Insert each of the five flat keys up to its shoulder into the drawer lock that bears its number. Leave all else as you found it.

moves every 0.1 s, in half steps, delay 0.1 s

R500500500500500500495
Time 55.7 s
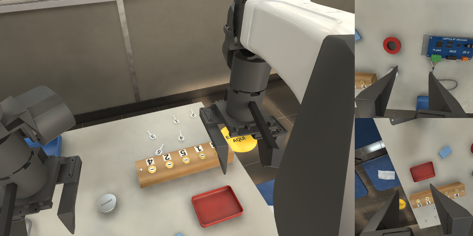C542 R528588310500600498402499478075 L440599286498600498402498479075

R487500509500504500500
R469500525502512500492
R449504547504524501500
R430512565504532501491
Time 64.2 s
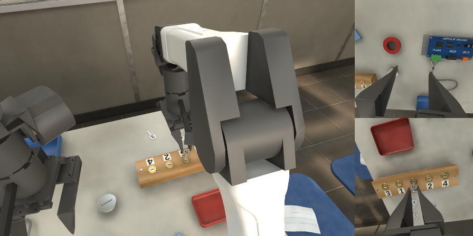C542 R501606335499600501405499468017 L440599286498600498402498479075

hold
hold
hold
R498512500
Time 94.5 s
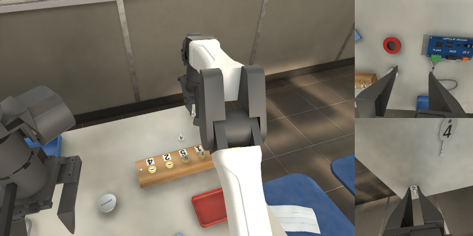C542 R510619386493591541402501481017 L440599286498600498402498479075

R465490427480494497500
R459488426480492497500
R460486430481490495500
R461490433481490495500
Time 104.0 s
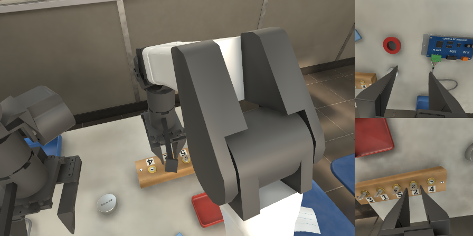C542 R490609332493599513405498468030 L440599286498600498402498479075

R522494567496518499500
R525516574494520499500
R520526561494518499500
R518528552494514499500
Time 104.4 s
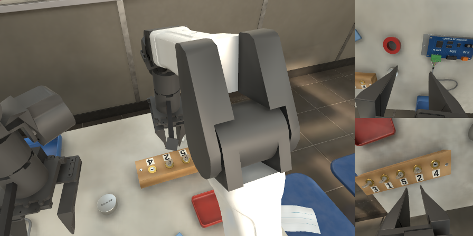C542 R493608343495599513403498477030 L440599286498600498402498479075

R516530549496512499500
R517530548496510499500
R516530541496510499500
R514526536496508499500
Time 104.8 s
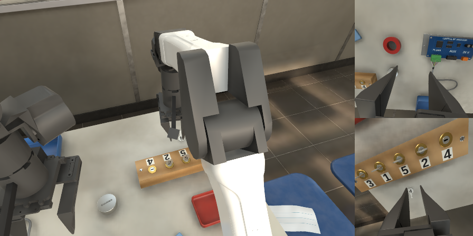C542 R496613353496599511401498485030 L440599286498600498402498479075

R510524527496506499500
R507518520496504499500
R507514514498504500500
R505512512498504500500
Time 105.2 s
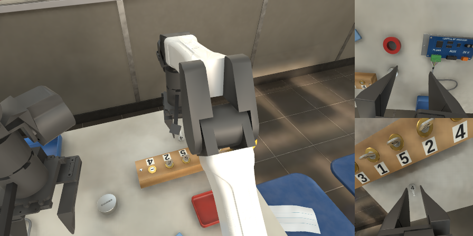C542 R498618359497599510401498488030 L440599286498600498402498479075

R506510508
hold
hold
R502504500
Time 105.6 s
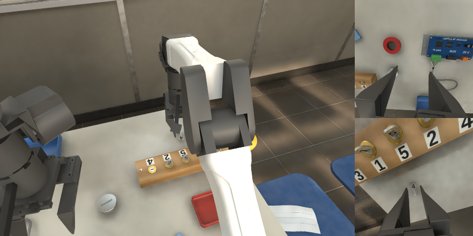C542 R499619361497599510401498490030 L440599286498600498402498479075

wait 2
R502510499
R504518499496502499500
R504522499
R502522499
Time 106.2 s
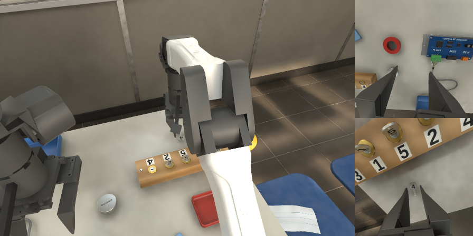C542 R499620361497600509400498490030 L440599286498600498402498479075

R502516499
R504514499
hold
R502512499500500500485
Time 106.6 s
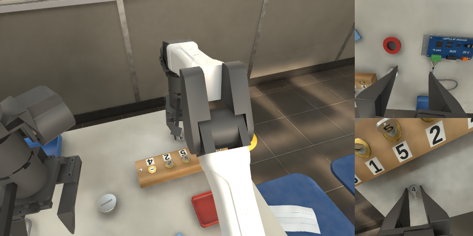C542 R499622361497600509400498490030 L440599286498600498402498479075

hold
R502512499498502500500
R502512499498502500495
hold
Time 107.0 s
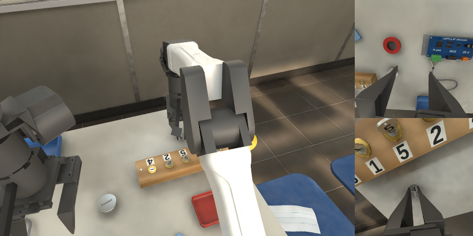C542 R499622361497600509400498490018 L440599286498600498402498479075

R502512499
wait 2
R499486496498500500500
R496460491498498500500
R490450467496496499500
R479452437494492499500
